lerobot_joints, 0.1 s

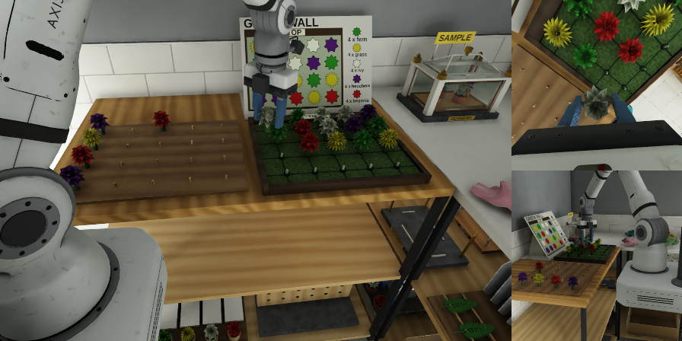R joints 41 29 106 0 45 2, 452 -334 135, 1 0 -100, -68 -74 -1, 51. Torso joints 512. Base. Camera -199 -246 499, 78 -7 -62, -8 -100 2
{"j1.pos": 40.6, "j2.pos": 29.0, "j3.pos": 106.2, "j4.pos": 0.5, "j5.pos": 44.7, "j6.pos": 1.8, "grip.pos": 47, "t1.pos": 512.3, "forward.pos": 0.0, "left.pos": 0.0, "turn_left.pos": 0.0}

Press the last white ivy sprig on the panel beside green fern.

{"j1.pos": 42.9, "j2.pos": 31.9, "j3.pos": 103.0, "j4.pos": 0.1, "j5.pos": 44.7, "j6.pos": -0.3, "grip.pos": 37, "t1.pos": 512.3, "forward.pos": 0.0, "left.pos": 0.0, "turn_left.pos": 0.0}
